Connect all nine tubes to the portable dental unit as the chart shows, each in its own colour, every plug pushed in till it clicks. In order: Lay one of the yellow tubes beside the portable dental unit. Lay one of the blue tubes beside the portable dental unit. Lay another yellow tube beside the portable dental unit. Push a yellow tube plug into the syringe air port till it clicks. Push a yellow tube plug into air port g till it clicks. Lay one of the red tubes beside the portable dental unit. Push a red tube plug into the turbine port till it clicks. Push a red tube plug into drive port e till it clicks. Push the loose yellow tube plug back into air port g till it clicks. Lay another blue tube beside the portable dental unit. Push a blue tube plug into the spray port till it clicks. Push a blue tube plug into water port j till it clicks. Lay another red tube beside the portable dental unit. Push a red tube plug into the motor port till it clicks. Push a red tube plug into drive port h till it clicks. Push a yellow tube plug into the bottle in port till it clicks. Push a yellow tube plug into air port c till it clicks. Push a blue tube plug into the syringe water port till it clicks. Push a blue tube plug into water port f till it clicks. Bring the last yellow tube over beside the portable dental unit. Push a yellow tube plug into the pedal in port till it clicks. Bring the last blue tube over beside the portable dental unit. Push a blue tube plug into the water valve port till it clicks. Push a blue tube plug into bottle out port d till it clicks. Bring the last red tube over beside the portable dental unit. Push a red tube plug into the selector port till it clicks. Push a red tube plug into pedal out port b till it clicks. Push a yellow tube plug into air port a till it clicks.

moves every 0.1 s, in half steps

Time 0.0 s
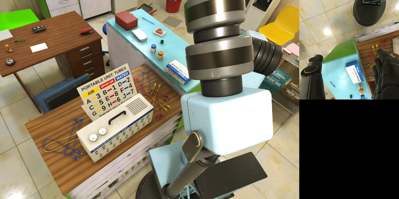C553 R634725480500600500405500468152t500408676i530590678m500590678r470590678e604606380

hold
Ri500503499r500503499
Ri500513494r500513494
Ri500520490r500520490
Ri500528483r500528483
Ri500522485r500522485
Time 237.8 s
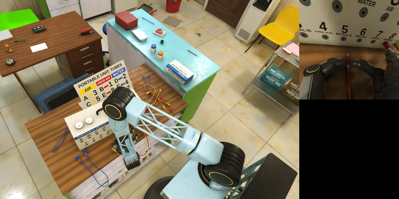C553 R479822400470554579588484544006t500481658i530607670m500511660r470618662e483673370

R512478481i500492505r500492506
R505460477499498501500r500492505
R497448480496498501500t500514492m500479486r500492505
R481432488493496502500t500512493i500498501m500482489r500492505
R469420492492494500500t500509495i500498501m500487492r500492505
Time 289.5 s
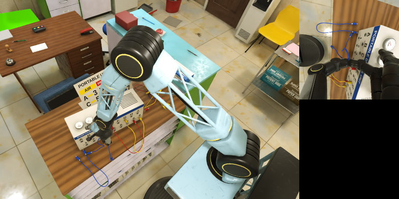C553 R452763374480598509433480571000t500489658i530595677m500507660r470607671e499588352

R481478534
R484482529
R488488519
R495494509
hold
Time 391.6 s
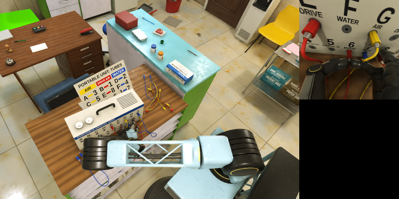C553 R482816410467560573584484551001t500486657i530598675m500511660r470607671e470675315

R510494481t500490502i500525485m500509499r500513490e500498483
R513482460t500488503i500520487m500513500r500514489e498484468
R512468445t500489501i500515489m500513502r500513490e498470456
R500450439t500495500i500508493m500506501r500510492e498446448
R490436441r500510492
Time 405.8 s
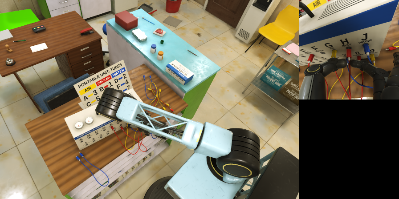C553 R500798420440558555579536549004t500484657i530623658m500511658r470623658e478664361

Rt500502499i500501500m500498499
Rt500500501i500502499m500503502
R497500506
R493500510t500501501m500500501
R492498511t500504500m500495500
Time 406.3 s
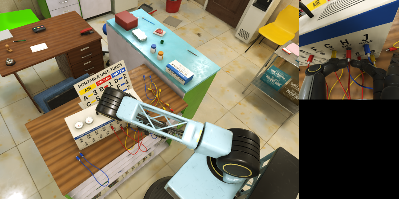C553 R499798421440559554579536549004t500485657i530624658m500513660r470625657e478663362

R493496513t500504501m500495500
R492498514t500500501m500495500
R492500517t500504498i500499500m500491495r500498501
R489500520t500509495i500496503m500483489r500495504
R488500521t500514492i500493506m500477484r500492507
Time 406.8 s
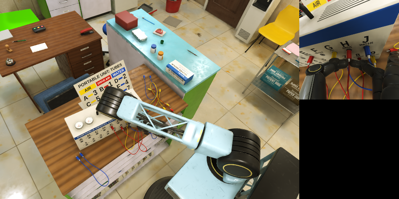C553 R499797422440558555579536549001t500486656i530617663m500511660r470618663e479663362

Ri500493505r500493506
Ri500494504r500494504
Ri500495504r500494504
Ri500492505r500495503
Rr500493504
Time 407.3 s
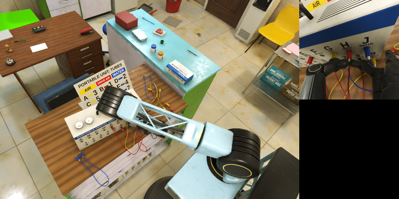C553 R498797422440558555579536549001t500486656i530607670m500511660r470609669e479662363

R492498517r500493504
R490496519i500495502r500493504
R490494519i500495502r500494503
R489494520i500495502r500495503
Ri500494503r500496502e497498497
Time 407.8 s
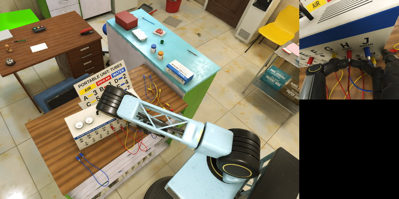C553 R498797423440559554580536549001t500486656i530599674m500511660r470600674e479661363

R490496519r500496502
hold
hold
hold
R496498510t500513493m500478485r500499500
R500500503t500506496i500506497m500488491r500508495
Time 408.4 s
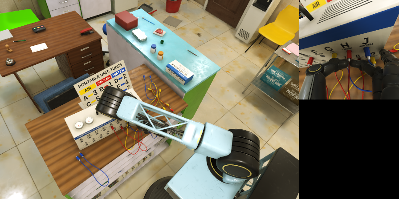C553 R498797423440559555580536549001t500486656i530596676m500511660r470598675e478662362

R506498494t500494500i500520488m500503498r500520488
R514490486t500488502i500517490m500513500r500523485
R526476475t500486503i500516489m500515501r500517488e496494490
R533462471501500499500t500491502i500514489m500515502
R529444475499500496500t500496500m500506501r500505496
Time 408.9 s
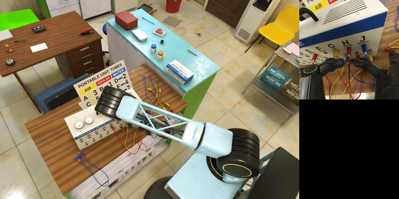C553 R503792418440559555580535549026t500475659i530618662m500524660r470621660e478660361

R522430485497502492500m500501500r500503497e498426484
R513420496496504487500m500498500r500502498e491406455
R503416500494504486500e492392442
R499430501496502487500e502402460
R500464503497502492500e507446481
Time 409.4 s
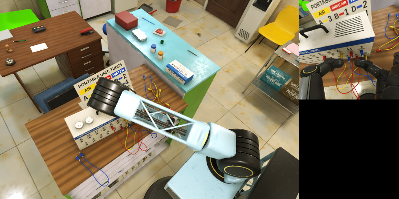C553 R507772416448567554584529546028t500473658i530624657m500525660r470624657e477636351

hold
R499500501500500500500
hold
R504488513497502497500
R516462538493508490500
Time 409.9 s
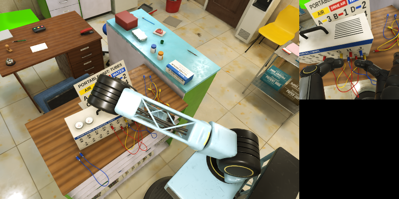C553 R507770417450568553585528544028t500473658i530624657m500524660r470624657e478632351

R527446562487514485500e540394519
R538456581484516485500e547404537
R544474593486518486500e553428560
R546488600487520488500e555448570
R546494600487520490500e554460571
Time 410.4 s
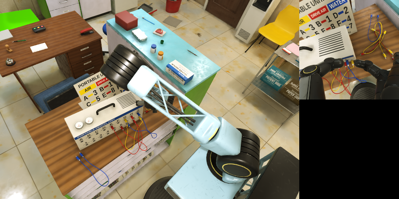C553 R517762439467580550594522528027t500473658i530625657m500524660r470624657e490611364

R546496597487520490500e555468570
R546498597488520489500e556472568
R544498598488520489500e561472567
R543498594490518490500
R538500581493516490500
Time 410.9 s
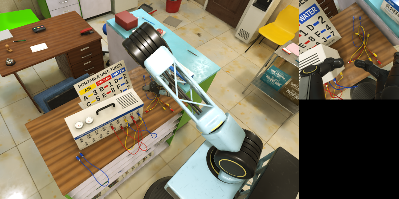C553 R530762465483587546598515508027t500473658i530625657m500524660r470624657e507604384

R534498571494516492500e580470566
R530500567496516493500e593470570
R531500569496514493500
R532504567493514493500
R533514573494518492500
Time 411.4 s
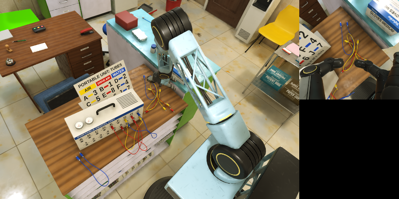C553 R539762485496590543599508493027t500473658i530625657m500524660r470624657e530598402

R537528583494522489500
R533554576496522487500e551560566
R525580558496520487500e494592547
R513598532497518489500e451608525
R503608514498516490500e428620511
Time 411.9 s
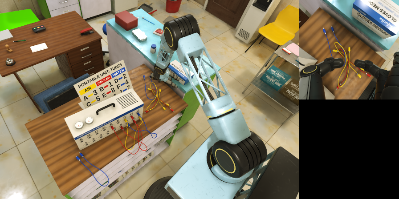C553 R547778502514592537596497473027t500473658i530625657m500524660r470624657e539616418

R500608506500512489500e421618496
R499602501500510489500e425618489
R497588497501508490500e439604486
R497564497503506494500e453580485
R499538499503504497500e472548489
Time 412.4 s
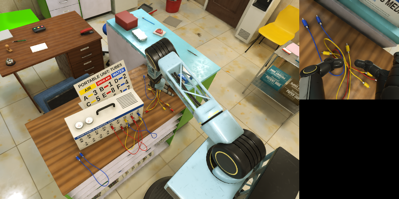C553 R547804503524591533592489464027t500473658i530625657m500524660r470624657e525644417

R500516500
R501504501501500499500
hold
hold
R500502500
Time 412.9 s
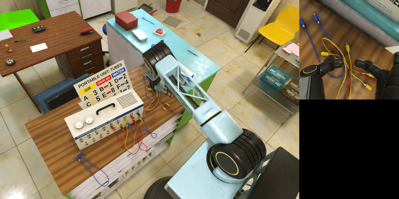C553 R547806503525591534592488463027t500473658i530625657m500524660r470624657e523647416

R504516510
R510532521
R516548529
R516552532
R515550528
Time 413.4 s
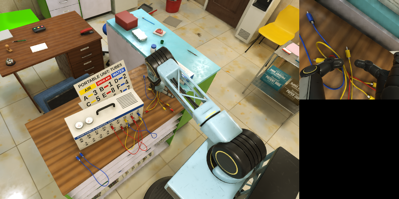C553 R550815509526591533592487463027t500473658i530625657m500524660r470624657e527658420

R510542521
R506536511
R503530506
R501518501500502500500
Rt500500503m500496500
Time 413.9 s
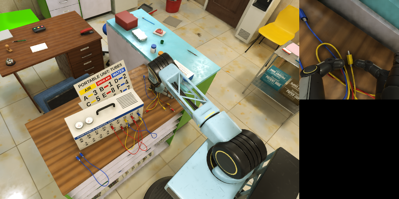C553 R551822512525591534592489463025t500476655i530625657m500524660r470624657e531667422

Rt500501503m500495500
R506512497500500497500t500501503m500495500
Rt500501503m500495500
Rt500496503m500495500
Rm500495500
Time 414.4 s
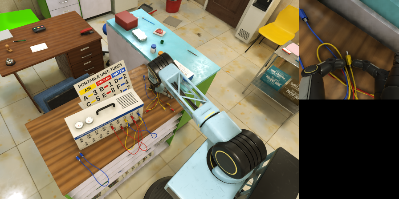C553 R551823512525591534592489463016t500478655i530625657m500517660r470624657e530666422

Rm500495500
Rm500495500
Rm500495500
Rt500501503i500499501m500497499
Rt500505501i500495505m500492495r500495504
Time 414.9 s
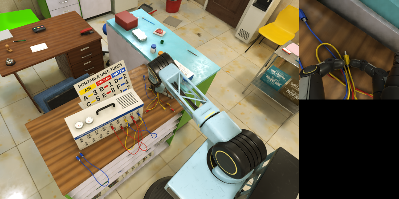C553 R551823512525591534592489463012t500476655i530625657m500511660r470624657e531666422

Rt500509499i500493506m500486491r500493506
Rt500510498i500493506m500485491r500492506
Ri500492506r500492506
Rt500510498i500492506r500492506
Ri500492506m500485492r500492505
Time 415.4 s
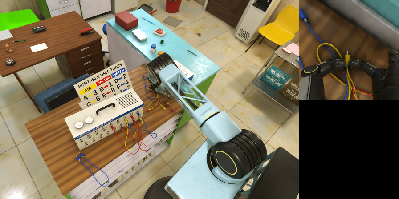C553 R551822512525591534592489462007t500478655i530614666m500509658r470614665e530667422

Rt500510497i500492505r500492505
Ri500492505r500492505
Rt500511497m500484491r500492505
Ri500494504m500485492r500492505
R508504497t500509498i500495503m500487493r500492505
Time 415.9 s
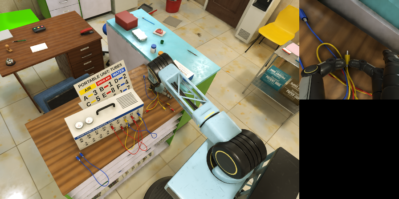C553 R551822512525591534592488463007t500479656i530604673m500509659r470610668e530667422

R508492497i500497501m500488494r500492505
R504478496m500489494r500492505
R500464494t500508497i500499500m500489494r500492505
R496452487i500496502m500489494r500493503
R494446480r500496502
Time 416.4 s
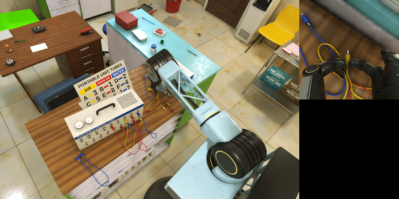C553 R551815510526591534592488462006t500479658i530599674m500509660r470599675e528659421

R493452479r500498501e493444493
R494464483i500498501m500490495r500498501e496456493
R498478490t500507497e493476493
R500488494
R500496497i500499500
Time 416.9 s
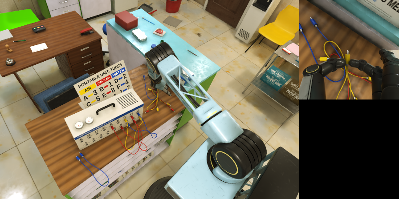C553 R550806507526591534592488462006t500480658i530596676m500509661r470595676e526649419

hold
Ri500499500
hold
hold
hold
R500478486
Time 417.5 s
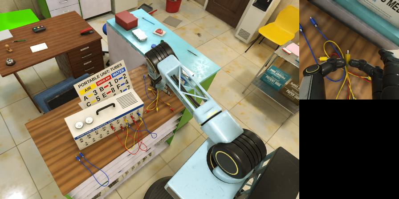C553 R550806506526591533592488462006t500480659i530594676m500509661r470595676e526649418

R498454473
R495434462500498500500
R491426455497496500500
R488422452496492501500
R482418449493486502500
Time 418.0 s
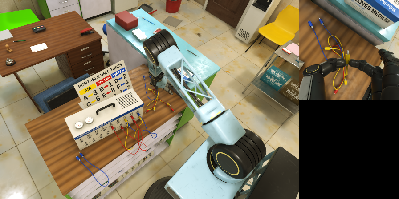C553 R548787494523591534594488467006t500480659i530594676m500509661r470595676e522629412

R476414447492480503500
R469410445492476503500
R466410445489472503500
R465412444489470503500
R465412444490470504500e566396472
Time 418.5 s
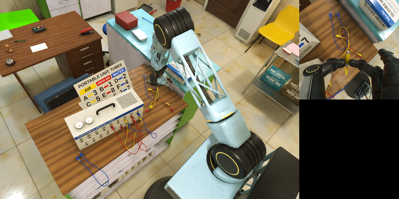C553 R539763479512594532599489493006t500480659i530594676m500509661r470595676e530600403

R464410446492468506500
R465406450492470506500
R467406454493472504500
R471402461494474506500
R474398467494478506500
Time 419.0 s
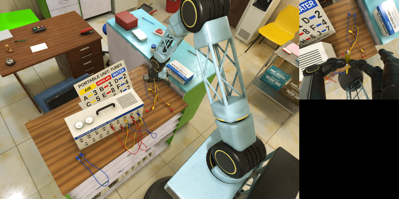C553 R530737466500596529598494520006t500480659i530594676m500509661r470595676e548574392

R480392475496482504500
R483390483496484501500e584434459
R484390490496488501500
R489390495497490503500
R490388496497490503500
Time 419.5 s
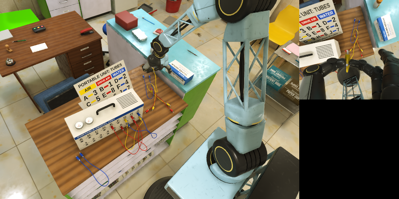C553 R526707461495596528595496532006t500480659i530594676m500509661r470595676e567556379

R489386497497490503500
R489386497497490503500
R490388496497490503500e549468450
R490388496497490503500
R490388496497490503500
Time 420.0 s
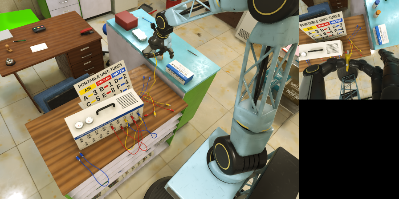C553 R523677460490596526591498541006t500480659i530594676m500509661r470595676e580546363

R487390496499490501500
R489396497499492501500
R491416497499494501500
R494442500499494501500
R497468503
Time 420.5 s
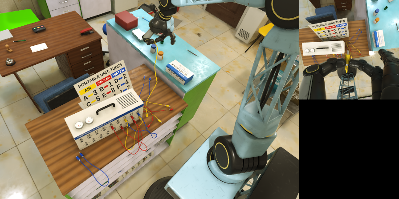C553 R521655458487596525588499547006t500480659i530594676m500509661r470595676e584541352

R499488501t500505497m500493496r500499500
R499496501t500503498i500503499m500495497r500502499
R500498500i500506497r500505497
Ri500507496r500507496
Ri500506497r500507497
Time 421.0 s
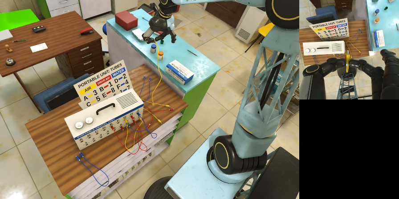C553 R521654458487596525588500547006t500480659i530600673m500509661r470600674e584541351

hold
Ri500503498r500503498
hold
hold
hold
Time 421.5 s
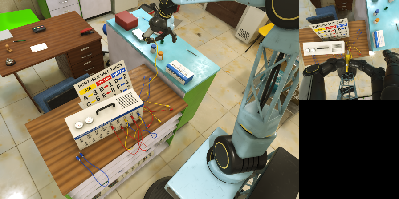C553 R521654458487596525588500547006t500480659i530604671m500509661r470604671e584541352

hold
hold
hold
hold
hold
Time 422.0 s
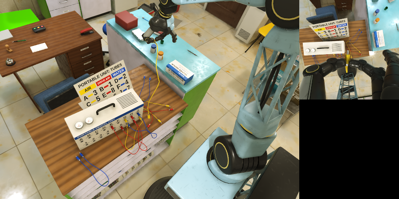C553 R521654458487596525588500547006t500480659i530604671m500509661r470604671e584541352

hold
hold
hold
hold
hold
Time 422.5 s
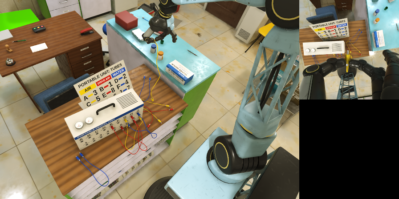C553 R521654458487596525588500547006t500480659i530604671m500509661r470604671e584541352

hold
hold
hold
hold
hold
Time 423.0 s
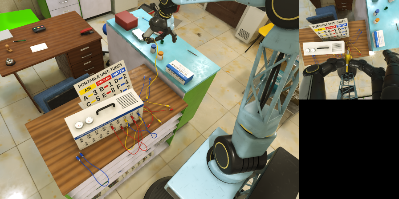C553 R521654458487596525588500547006t500480659i530604671m500509661r470604671e584541352

hold
hold
hold
hold
hold
